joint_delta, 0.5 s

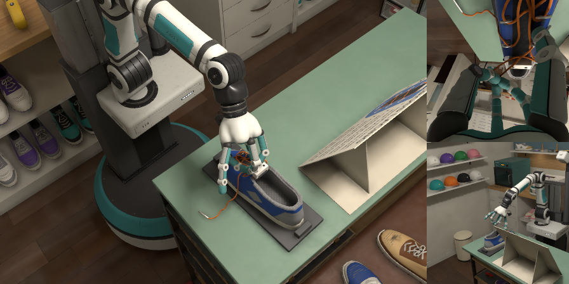R joints -4 3 99 -22 48 -13, 653 -31 164, 53 -24 -81, 79 50 36, 0, tips 0 -6 135, 89 -29 145, 4 4 136, -7 5 134, -89 -29 145. Torso joints 455. Base. Camera 1087 -420 1114, -48 33 -81, 66 75 -8

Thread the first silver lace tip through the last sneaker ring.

R495528454506559473500t500511490i500500500m492491492r508494493l500500500 B500500500
